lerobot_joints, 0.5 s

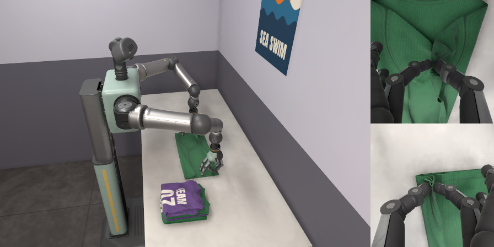R joints 92 26 -123 91 -60 0 -24, 531 -176 835, 0 -5 -100, -100 1 0, 1, tips 0 -11 144, 23 77 145, 0 8 145, -23 78 145. L joints 92 38 -115 108 -67 -6 -22, 472 191 875, 0 0 -100, 100 -1 0, 0, tips 0 11 144, 23 -78 145, 0 -7 145, -23 -78 145. Torso joints 788. Base. Camera 184 -1334 1939, 13 83 -54, 99 -16 -1
{"right_j1.pos": 91.9, "right_j2.pos": 25.6, "right_j3.pos": -122.9, "right_j4.pos": 90.8, "right_j5.pos": -60.3, "right_j6.pos": -0.1, "right_j7.pos": -24.2, "right_grip.pos": 1, "right_thumb_x.pos": 0.0, "right_thumb_y.pos": -11.1, "right_thumb_z.pos": 144.1, "right_index_x.pos": 23.0, "right_index_y.pos": 77.0, "right_index_z.pos": 144.9, "right_middle_x.pos": 0.0, "right_middle_y.pos": 7.8, "right_middle_z.pos": 144.9, "right_ring_x.pos": -23.0, "right_ring_y.pos": 78.3, "right_ring_z.pos": 144.7, "left_j1.pos": 92.1, "left_j2.pos": 38.1, "left_j3.pos": -115.0, "left_j4.pos": 108.3, "left_j5.pos": -66.6, "left_j6.pos": -6.0, "left_j7.pos": -21.6, "left_grip.pos": 0, "left_thumb_x.pos": 0.0, "left_thumb_y.pos": 10.9, "left_thumb_z.pos": 144.2, "left_index_x.pos": 23.0, "left_index_y.pos": -77.7, "left_index_z.pos": 144.9, "left_middle_x.pos": 0.0, "left_middle_y.pos": -7.1, "left_middle_z.pos": 144.8, "left_ring_x.pos": -23.0, "left_ring_y.pos": -77.9, "left_ring_z.pos": 144.8, "t1.pos": 787.7, "forward.pos": 0.0, "left.pos": 0.0, "turn_left.pos": 0.0}

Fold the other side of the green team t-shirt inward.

{"right_j1.pos": 91.2, "right_j2.pos": 26.0, "right_j3.pos": -123.1, "right_j4.pos": 91.9, "right_j5.pos": -59.9, "right_j6.pos": -1.3, "right_j7.pos": -23.6, "right_grip.pos": 0, "right_thumb_x.pos": 0.0, "right_thumb_y.pos": -4.2, "right_thumb_z.pos": 141.1, "right_index_x.pos": 23.0, "right_index_y.pos": 77.1, "right_index_z.pos": 144.8, "right_middle_x.pos": 0.0, "right_middle_y.pos": -0.7, "right_middle_z.pos": 141.3, "right_ring_x.pos": -23.0, "right_ring_y.pos": 78.4, "right_ring_z.pos": 145.1, "left_j1.pos": 88.1, "left_j2.pos": 38.8, "left_j3.pos": -116.5, "left_j4.pos": 110.8, "left_j5.pos": -64.1, "left_j6.pos": -11.1, "left_j7.pos": -20.5, "left_grip.pos": 0, "left_thumb_x.pos": 0.0, "left_thumb_y.pos": 3.7, "left_thumb_z.pos": 141.0, "left_index_x.pos": 23.0, "left_index_y.pos": -78.0, "left_index_z.pos": 145.1, "left_middle_x.pos": 0.0, "left_middle_y.pos": 1.6, "left_middle_z.pos": 141.5, "left_ring_x.pos": -23.0, "left_ring_y.pos": -77.3, "left_ring_z.pos": 145.6, "t1.pos": 787.7, "forward.pos": 0.0, "left.pos": 0.0, "turn_left.pos": 0.0}
